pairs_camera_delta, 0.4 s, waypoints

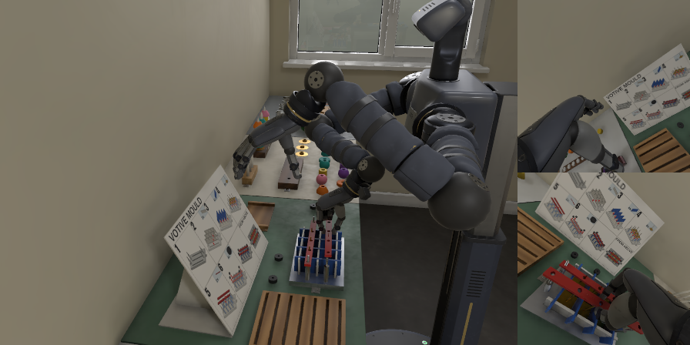R 202 168 1322, 1 91 41, -98 -7 16, 6, tips 15 31 124, 16 59 126, 7 45 63, -10 43 56, -22 42 51. L 21 -2 943, 1 91 41, 98 6 -16, 96, tips 15 12 123, 21 -106 124, 4 -106 125, -13 -107 122, -28 -104 102. Base. Camera 813, -1 -91 -41

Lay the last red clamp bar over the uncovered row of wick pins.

R: position x=+0 y=+7 z=+3 rotation rx=-0.4 ry=+0.1 rz=+1.5 grip=-6 thumb thumb_x=+1 thumb_y=+11 thumb_z=-3 index index_x=+2 index_y=-13 index_z=-4 ring ring_x=+0 ring_y=+0 ring_z=+0 little little_x=+1 little_y=-1 little_z=+1 | L: position x=+0 y=+0 z=+0 rotation rx=-0.1 ry=+0.0 rz=+0.0 | base forward=+0 left=+0 turn_left=+0.0
